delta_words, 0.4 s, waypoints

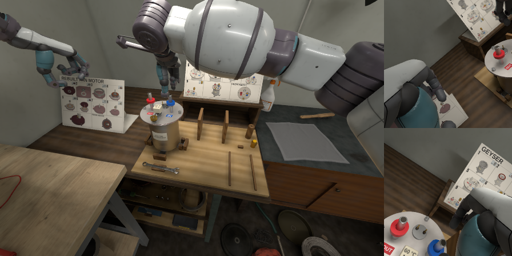R -84 254 528, -1 100 1, 21 -1 98, 32, tips 24 23 140, 23 97 145, 9 54 92. L -411 202 487, -1 100 0, -38 0 -93, 24, tips 24 -27 133, 25 -89 135, 9 -55 93. Base. Head 11 40. Camera 574, 0 64 77, 100 0 0

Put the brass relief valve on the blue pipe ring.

R right 0 open 51t497466512i498533509m500500500 L right 0 open 1t500500499i500500500m500500500
